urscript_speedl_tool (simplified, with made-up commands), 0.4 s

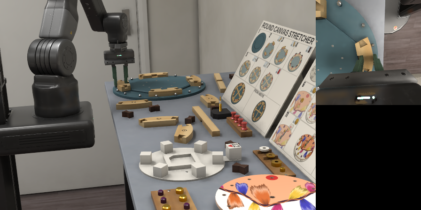R -161 451 1941, 0 100 0, -99 0 -16, 28. Base. Camera 488, -1 27 96, 100 5 0

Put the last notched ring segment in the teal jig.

speedl(in_tool([0.000, 0.001, 0.013, 0.00, 0.00, 0.00]), a=5)
rq_move(167)
set_base([0.000, 0.000, 0.000])
